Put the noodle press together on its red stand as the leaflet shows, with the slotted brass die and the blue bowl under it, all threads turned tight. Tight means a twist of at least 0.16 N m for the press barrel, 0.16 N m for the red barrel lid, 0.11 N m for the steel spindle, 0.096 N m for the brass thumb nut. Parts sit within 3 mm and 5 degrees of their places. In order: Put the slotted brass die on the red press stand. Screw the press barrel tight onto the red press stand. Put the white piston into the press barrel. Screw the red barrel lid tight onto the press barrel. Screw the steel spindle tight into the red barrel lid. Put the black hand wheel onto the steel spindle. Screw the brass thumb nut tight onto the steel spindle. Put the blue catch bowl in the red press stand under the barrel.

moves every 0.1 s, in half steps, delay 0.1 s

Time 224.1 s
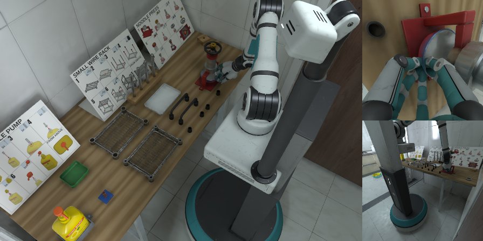C555 R555820554449582527515477596012t500486646i511498648m509511646r492510645l494498649e583674500

Rt500499500m500501500r499501500l498499498
Rt500499500i501499500m500501500r499501500
Rt500497500i503499500m502502500r498502500l496499500
Rt500493500i508496498m504506499r496506500l492498499
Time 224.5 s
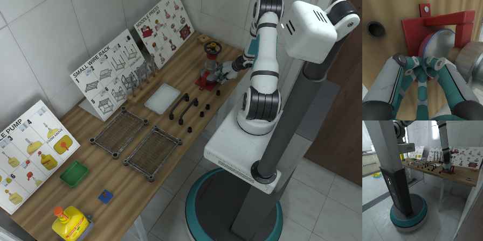C555 R555820554449582527515477596015t500484646i513497648m510513647r491512646l493497647e583674500

Ri509496499m504506500r496506501l489497500
Ri507497499m502504500l489497500
Rt500500501i503498500m500501501r499501501
hold
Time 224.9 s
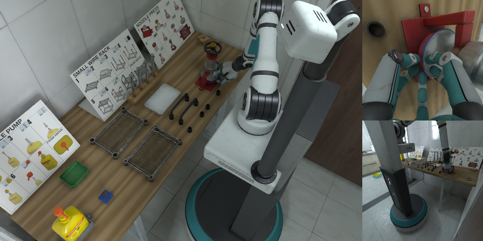C555 R555820554449582527515477596028t500478646i521494647m514518646r487517646l483494647e583674500

hold
hold
hold
R507480495t500497500i502499500m501502500r499503500l497499500
R515462491t500493500i506498500m503505500r497506500l494498500
